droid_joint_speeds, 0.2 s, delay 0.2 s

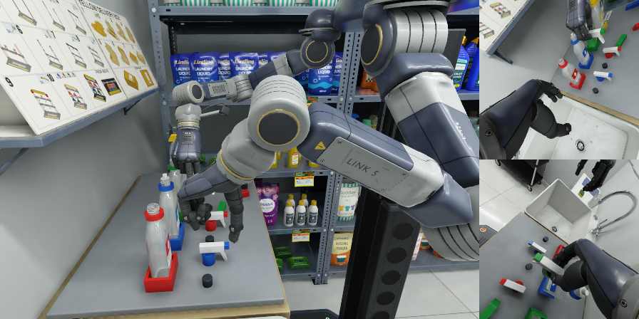R joints 22 66 -84 78 81 -69 -38, 476 -1 250, 0 -18 -98, 1 98 -18, 15, tips 15 31 124, 24 61 126, 6 60 125, -10 42 56, -22 41 51. L joints 90 43 -72 110 66 -85 -31, 408 311 300, 0 0 -100, -81 59 0, 57, tips 15 -11 125, 24 -83 126, 6 -83 126, -10 -40 66, -21 -39 59. Torso joints 825. Base. Camera 384 679 563, -5 -93 -36, -100 5 -1

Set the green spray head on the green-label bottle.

[0.35, 0.11, 0.27, -0.14, 0.26, -0.30, -0.48, 1.00, 0.000, 0.000, 0.000, 0.000, 0.000, 0.000, 0.000, 0.000, 0.000, 0.000, 0.000, 0.000, 0.000, 0.000, 0.000, 0.00, 0.00, 0.00, 0.00, 0.00, 0.00, 0.00, 0.40, 0.000, 0.000, 0.000, 0.000, 0.000, 0.000, 0.000, 0.000, 0.000, 0.000, 0.000, 0.000, 0.000, 0.000, 0.000, 0.000, 0.000, 0.000, 0.00]
